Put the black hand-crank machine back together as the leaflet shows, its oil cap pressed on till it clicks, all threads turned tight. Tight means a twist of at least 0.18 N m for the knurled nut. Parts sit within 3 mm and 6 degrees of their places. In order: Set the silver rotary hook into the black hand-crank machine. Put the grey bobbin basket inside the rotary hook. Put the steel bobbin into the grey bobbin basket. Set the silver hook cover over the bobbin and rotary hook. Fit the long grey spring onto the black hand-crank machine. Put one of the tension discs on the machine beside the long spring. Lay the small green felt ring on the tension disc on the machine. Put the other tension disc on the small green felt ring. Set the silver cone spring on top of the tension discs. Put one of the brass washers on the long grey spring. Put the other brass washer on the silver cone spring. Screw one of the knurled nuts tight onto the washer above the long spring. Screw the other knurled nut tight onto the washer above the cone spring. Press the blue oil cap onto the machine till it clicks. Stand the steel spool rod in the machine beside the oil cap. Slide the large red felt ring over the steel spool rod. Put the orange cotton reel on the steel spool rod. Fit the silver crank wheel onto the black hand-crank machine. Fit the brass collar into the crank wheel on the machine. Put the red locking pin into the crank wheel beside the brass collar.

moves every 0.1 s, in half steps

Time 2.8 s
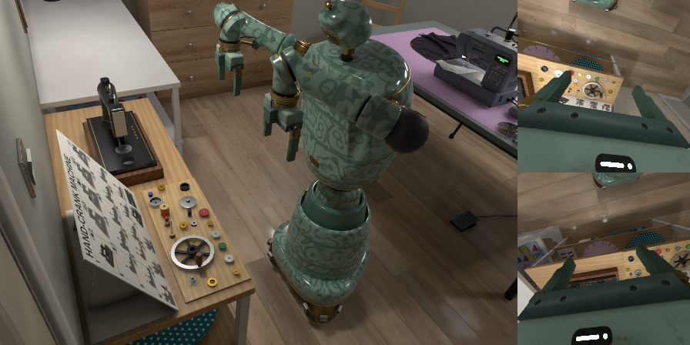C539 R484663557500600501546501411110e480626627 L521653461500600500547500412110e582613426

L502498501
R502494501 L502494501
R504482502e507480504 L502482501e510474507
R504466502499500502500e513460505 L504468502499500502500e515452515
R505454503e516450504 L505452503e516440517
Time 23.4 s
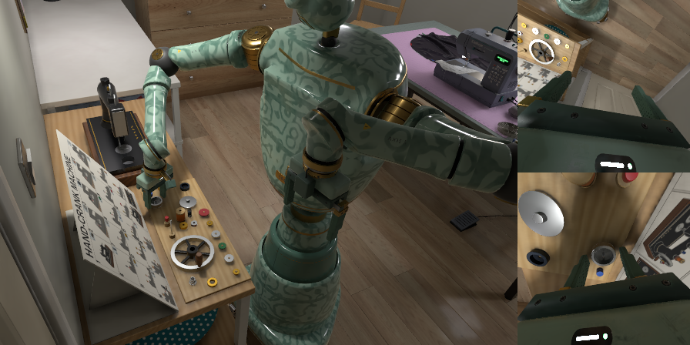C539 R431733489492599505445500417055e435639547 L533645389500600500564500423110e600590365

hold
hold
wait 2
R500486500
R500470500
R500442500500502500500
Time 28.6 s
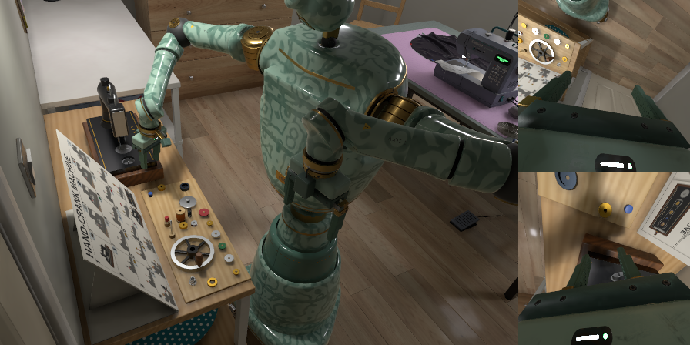C539 R425718518491599505450500413049e444625575 L533645389500600500564500423110e600590365

R603512469500486498500
R601512469500486500496
R597520471500488500500
R588530475500490498500e483526463
R559542484
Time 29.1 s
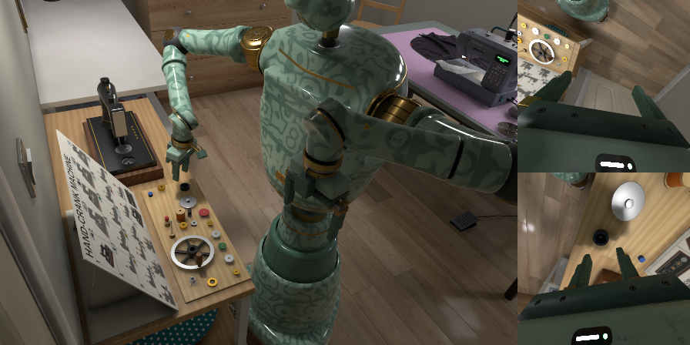C539 R450724510491599504460500408045e441631569 L533645389500600500564500423110e600590365

R527546492
R508538499
R502522500
R500510500
R500504500
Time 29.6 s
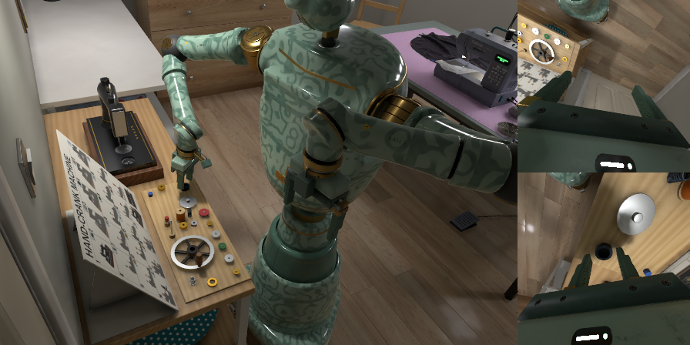C539 R452731510491599504460500408045e440636565 L533645389500600500564500423110e600590365

hold
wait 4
R498506500
R498512502
R500512502
R502508500
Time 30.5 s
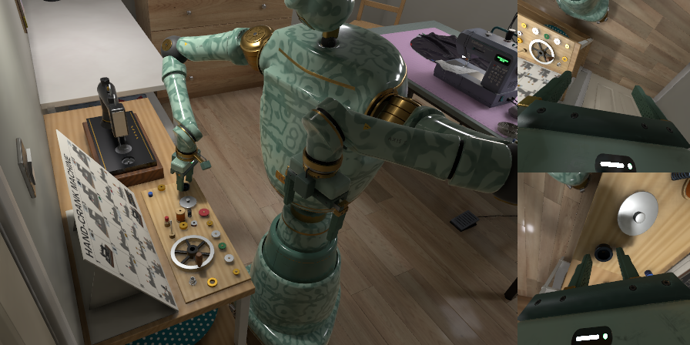C539 R451733510491599504460500408045e440636565 L533645389500600500564500423110e600590365

R500506500
hold
hold
hold
R502500500500500500478
hold
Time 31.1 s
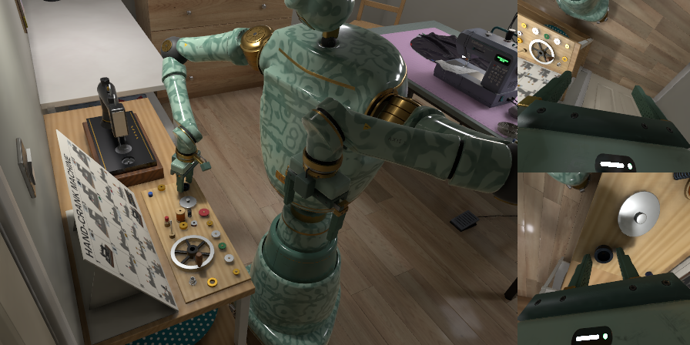C539 R451734510491599504460500408043e440637564 L533645389500600500564500423110e600590365

hold
R500498500
hold
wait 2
R500486500
R500470500
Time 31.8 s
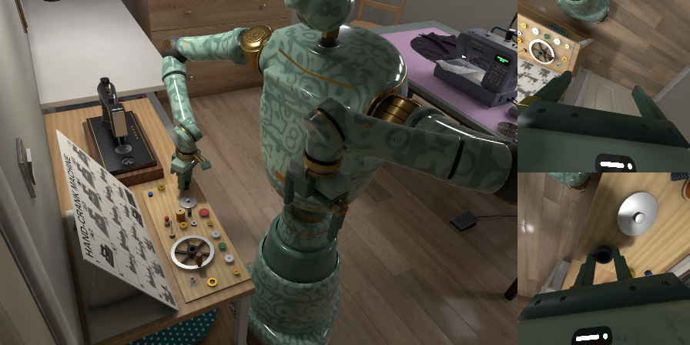C539 R451732510491599504460500408032e440636565 L533645389500600500564500423110e600590365

R500444502500504500500
R491424505500508500500
R462428513500512500500
R430446523500514500500
R407464528500514500500
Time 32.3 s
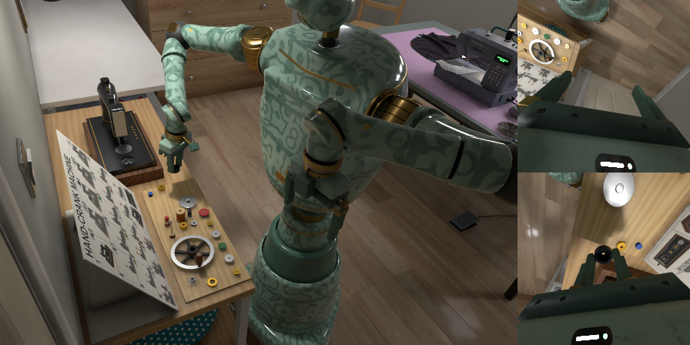C539 R441716513491600505452500412032e443628573 L533645389500600500564500423110e600590365

R397478531500514500500
R395484532500514500500
R395484532500514502500
R397482531500514502500
R401486529500514502500
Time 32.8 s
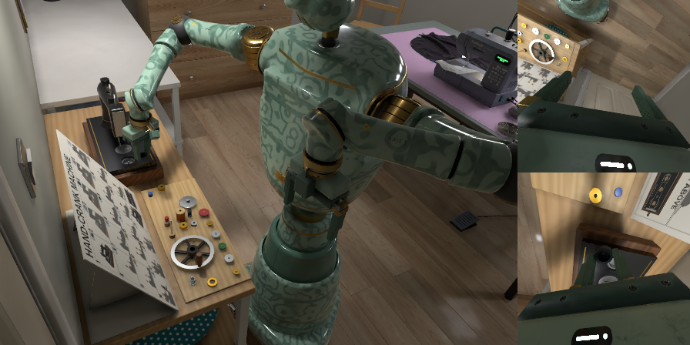C539 R414712521493600506441500419032e445624577 L533645389500600500564500423110e601590365

R418498523e488496484
R437512518500504502500
R464518509
R489520505
R500514502
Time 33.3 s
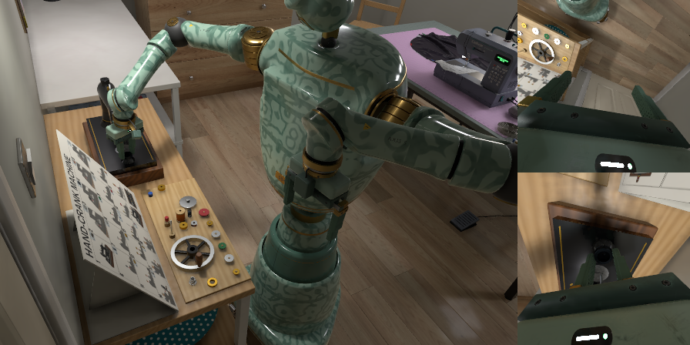C539 R402715525492600506438500421032e442624573 L533645389500600500564500423110e600590365

R502508502
hold
hold
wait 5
R500504498
R502508498
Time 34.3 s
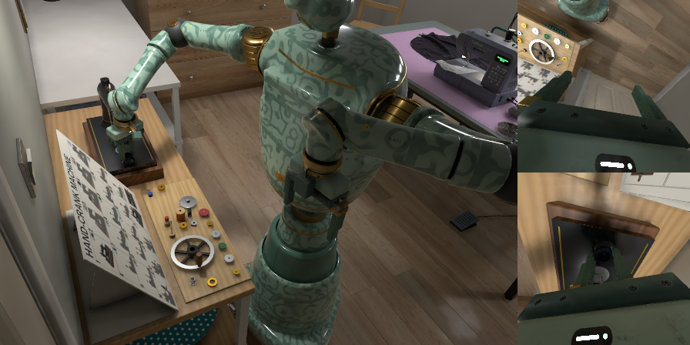C539 R402716525492599506438500421032e442625573 L533645389500600500564500423110e600590365

R502512500
R500514500
R500512500
R500508500
hold
